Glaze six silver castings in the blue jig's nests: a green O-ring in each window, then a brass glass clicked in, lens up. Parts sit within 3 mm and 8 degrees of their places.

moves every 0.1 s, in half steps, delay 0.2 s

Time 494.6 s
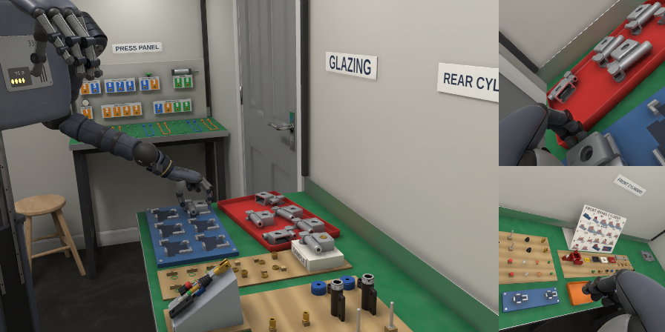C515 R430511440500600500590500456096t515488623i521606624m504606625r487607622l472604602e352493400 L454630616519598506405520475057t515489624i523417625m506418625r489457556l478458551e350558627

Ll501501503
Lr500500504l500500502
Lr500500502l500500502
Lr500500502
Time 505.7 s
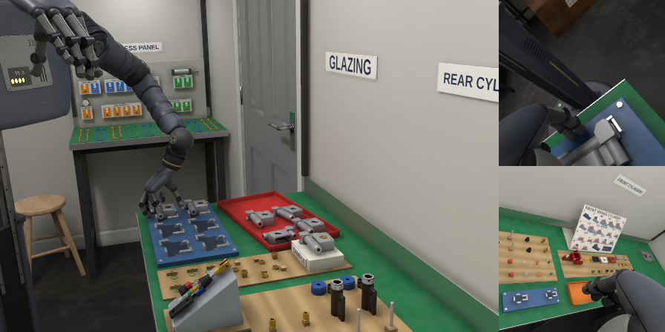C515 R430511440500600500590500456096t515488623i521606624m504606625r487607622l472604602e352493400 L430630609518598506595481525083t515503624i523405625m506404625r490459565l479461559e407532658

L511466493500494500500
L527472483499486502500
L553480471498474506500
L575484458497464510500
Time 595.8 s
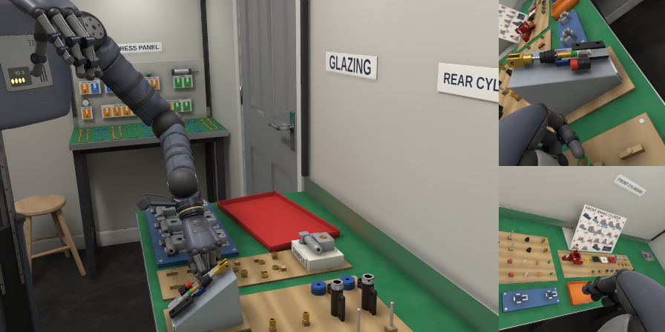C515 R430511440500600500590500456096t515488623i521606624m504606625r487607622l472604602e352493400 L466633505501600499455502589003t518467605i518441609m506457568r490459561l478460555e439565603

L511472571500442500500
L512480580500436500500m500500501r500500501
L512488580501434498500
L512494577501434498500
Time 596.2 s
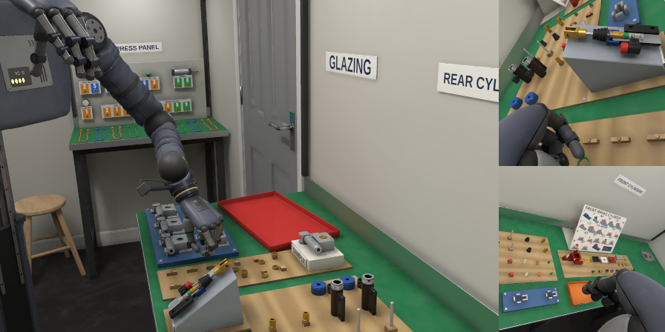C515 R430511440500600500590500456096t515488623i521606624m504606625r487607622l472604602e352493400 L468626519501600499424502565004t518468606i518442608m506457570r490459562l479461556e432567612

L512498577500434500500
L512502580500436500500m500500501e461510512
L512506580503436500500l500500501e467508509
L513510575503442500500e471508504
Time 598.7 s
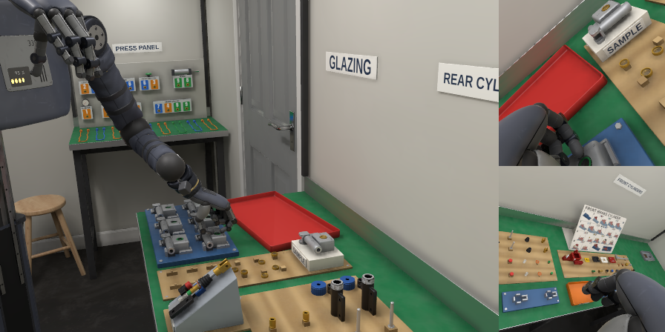C515 R430511440500600500590500456096t515488623i521606624m504606625r487607622l472604602e352493400 L474629555501600501404502473008t518471606i518440608m506457571r490459563l478461557e412572619

Lm500500503r500500502
L500500500r500500502
L494500498497500503500
L474496491494500516500
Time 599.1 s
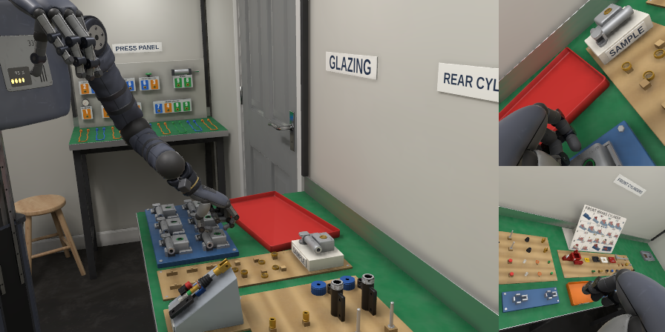C515 R430511440500600500590500456096t515488623i521606624m504606625r487607622l472604602e352493400 L475628555502600501404502474015t517474606i517432608m506457572r490459564l478461559e412572619

L456494487493498528500
L468498489493498525500
L488504495494500516500
L502510501498500509500
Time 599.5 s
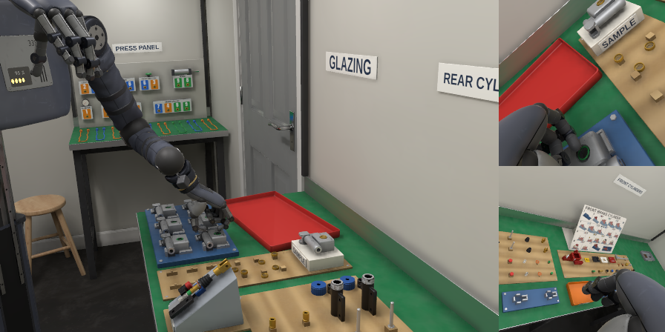C515 R430511440500600500590500456096t515488623i521606624m504606625r487607622l472604602e352493400 L469628553491600498404491473015t517474606i517432608m506457574r490459566l478461559e411572619

L505514504
L502510501
L499508502
hold
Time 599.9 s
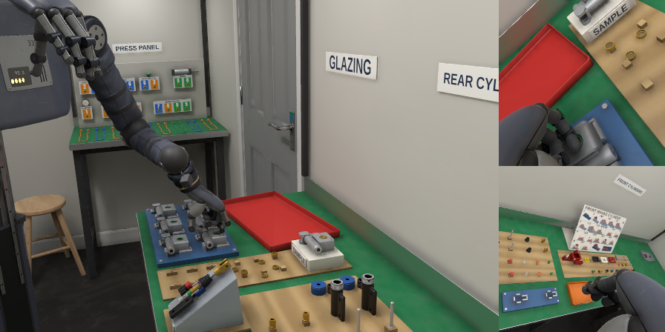C515 R430511440500600500590500456096t515488623i521606624m504606625r487607622l472604602e352493400 L468629553483598495405483473014t517474606i517433607m506457574r490459566l478461559e412573619

L499504502
L499498502501500496500e503498505
L503494503502500488500
L522492508505500478500i499499501
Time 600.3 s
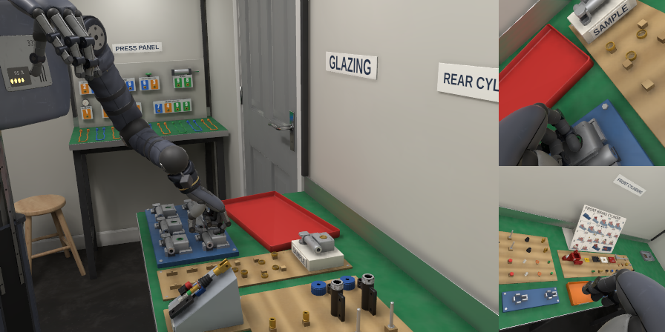C515 R430511440500600500590500456096t515488623i521606624m504606625r487607622l472604602e352493400 L468629553484599495405483473014t517474606i517433607m506457574r490459566l478461559e412573619

L537494512508500471500i500499500
L528498510507500479500i500500499
hold
L503500500i500501500
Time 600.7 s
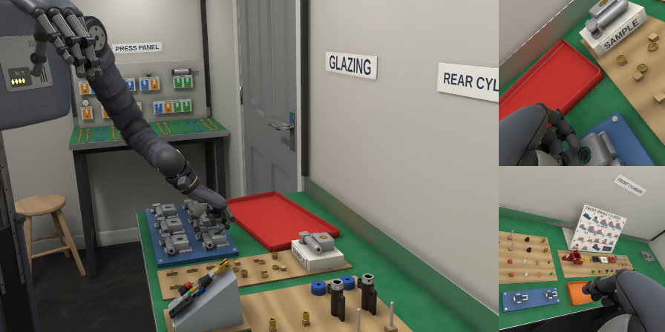C515 R430511440500600500590500456096t515488623i521606624m504606625r487607622l472604602e352493400 L473628554499600499404499473015t517474606i517431608m506457574r490459566l478461559e412572620

hold
L500498497t500501500i500499500
L503488490i500499500
L509478474
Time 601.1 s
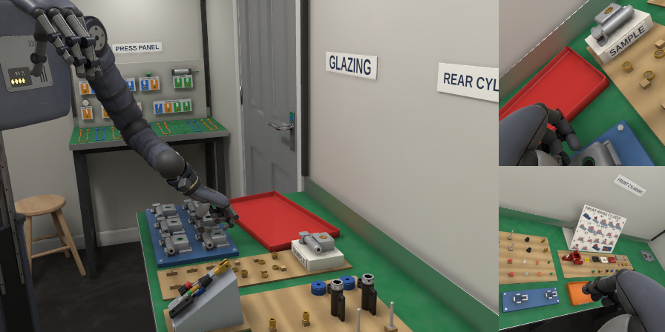C515 R430511440500600500590500456096t515488623i521606624m504606625r487607622l472604602e352493400 L474628555502600500404502473015t517474606i517432608m506457574r490459566l478461559e412572620

L520480441
L532490410
L540502391e541520394
L540516388e542510389
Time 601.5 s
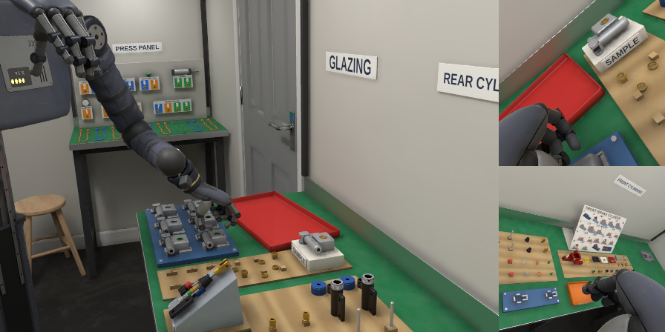C515 R430511440500600500590500456096t515488623i521606624m504606625r487607622l472604602e352493400 L476625548502600500404502473016t517475606i517431608m506457574r490459566l478461559e414574614

L533536406
L523550431
L511548465
L503538490
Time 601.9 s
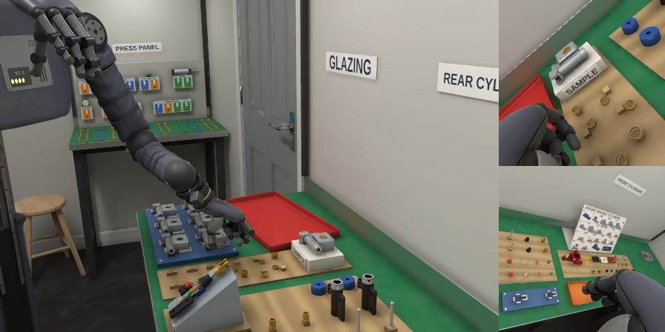C515 R430511440500600500590500456096t515488623i521606624m504606625r487607622l472604602e352493400 L485629525501600500404502473016t517475606i517431608m506457574r490459566l478461559e422577590

L500522500
hold
hold
hold
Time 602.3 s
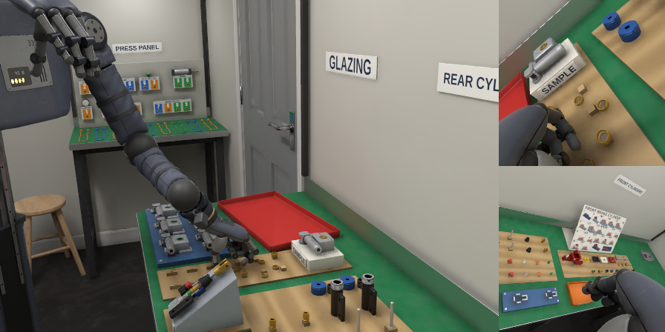C515 R430511440500600500590500456096t515488623i521606624m504606625r487607622l472604602e352493400 L486637520502600500404502473016t517475606i517431608m506457574r490459566l478461559e423578584

L502506501501500498500t500496500i500504500
L502514501i501505500
L500512500t501496500
Li501505500
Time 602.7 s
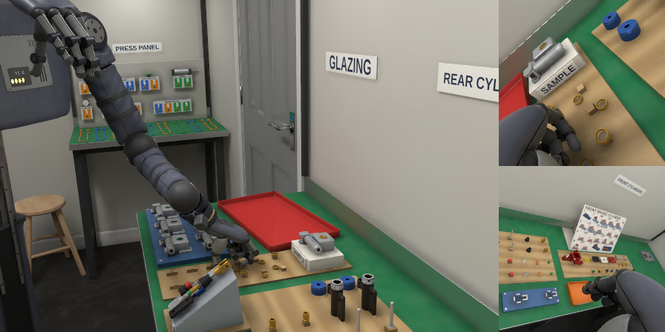C515 R430511440500600500590500456096t515488623i521606624m504606625r487607622l472604602e352493400 L487638520502600501404502473015t517474606i517432608m506457574r490459566l478461559e422578584

Lt500498500i500505500
L500500500t500498500i500505500
Lt500497500i500505500
Lt500497500
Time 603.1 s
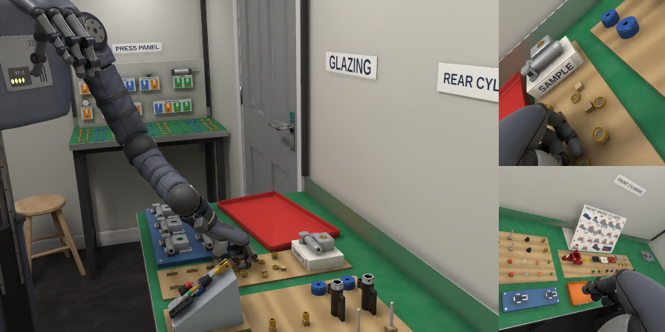C515 R430511440500600500590500456096t515488623i521606624m504606625r487607622l472604602e352493400 L487639520502600501404502473007t517470606i518439608m506457574r490459566l478461559e422578583

Lt500501500i500501500
Lt501498499i501503498m500500498r500500498l501500499
Lt501497498m500500497r500500497l501500497
Lt501495498i501504498m500500497
Lt499498499i500504499m500500497r500500497
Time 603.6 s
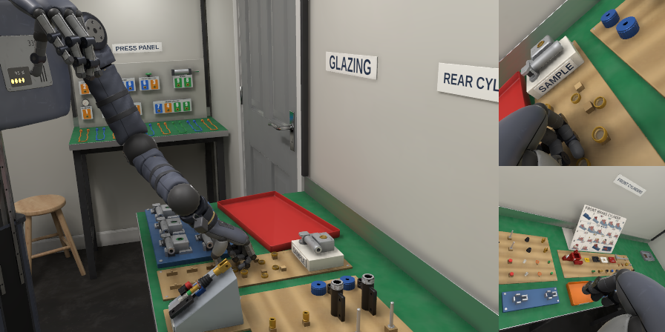C515 R430511440500600500590500456096t515488623i521606624m504606625r487607622l472604602e352493400 L487639520502600501404502473005t518469606i518441608m507457573r490459565l479461559e422578583

L500498500t499499499i500504499m500500497r500500497l500500498
L499492502m500500497l500499498
L496476505r500499499
L491458514
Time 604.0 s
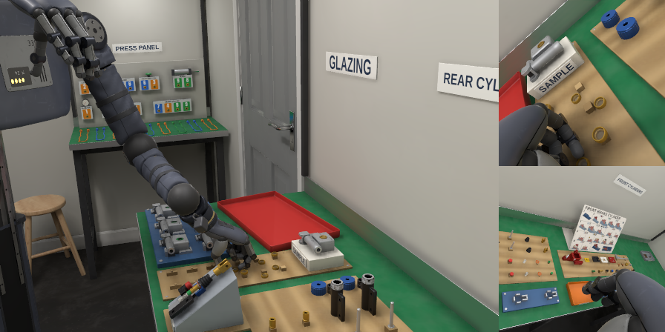C515 R430511440500600500590500456096t515488623i521606624m504606625r487607622l472604602e352493400 L487639520502600501404502473004t518468607i518441609m507457569r490460561l479461556e422578583

L474450541
L459452572502502501500e480498584
L446462591e473492602
L442474600t500498499i501504498e464488607
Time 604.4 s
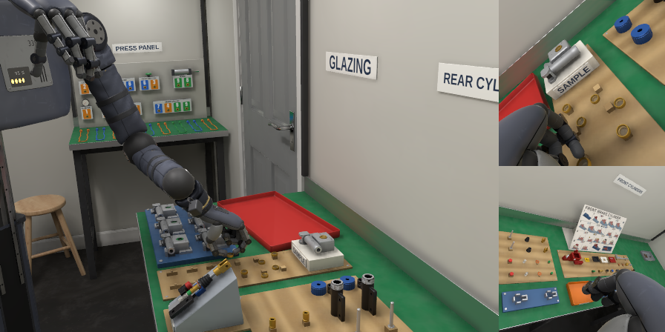C515 R430511440500600500590500456096t515488623i521606624m504606625r487607622l472604602e352493400 L483630526502600501404502473004t518468607i518441609m507457568r490459561l479460555e421578589

L439482603r500500499e457480607
L440486601t500497498i501505497m500499499l500500499e455468608
L440492601m500499498r500499498e457456607
L439494603l500499498e456446604
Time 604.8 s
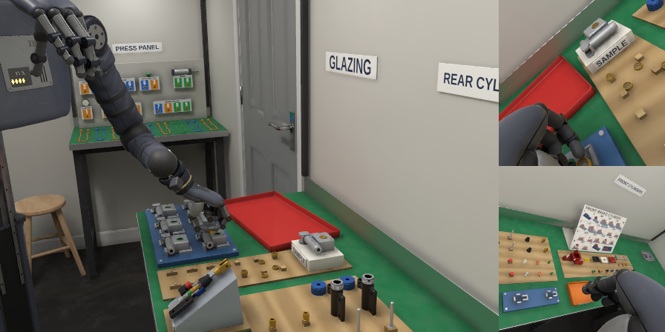C515 R430511440500600500590500456096t515488623i521606624m504606625r487607622l472604602e352493400 L471624546502600501404502474004t518468607i518441609m507457568r490459560l479460555e413575613

L439496603m500500498r499499498e459434601
L440500601e465422596
L440502601i501504498e470412590
L440504601500498500500t500499498i501503498m500500501r500500501l501501501e478404580
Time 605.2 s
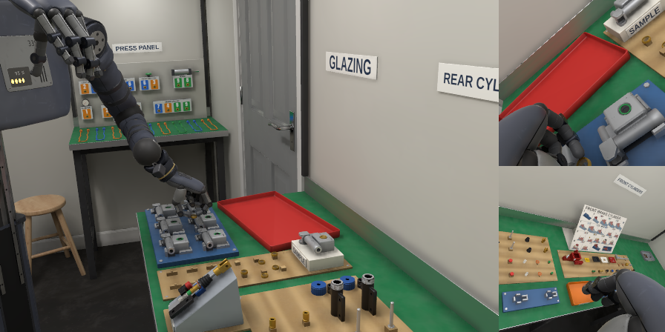C515 R430511440500600500590500456096t515488623i521606624m504606625r487607622l472604602e352493400 L456623571502600501404502474005t518468607i518441608m507456565r490458558l478459553e403563636

L440506601m500500502e487398569
L442508600t500499499r500501502l501501502e496398556
L449512587m500500502e500414541
L456516573e502438525
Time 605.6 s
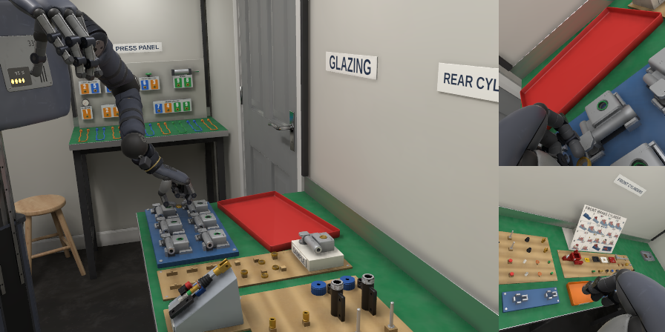C515 R430511440500600500590500456096t515488623i521606624m504606625r487607622l472604602e352493400 L443623593502600500404502473005t518468606i519441608m507456566r490458559l479460553e398542654

L469518550
L484518529
L493512512
L497504503
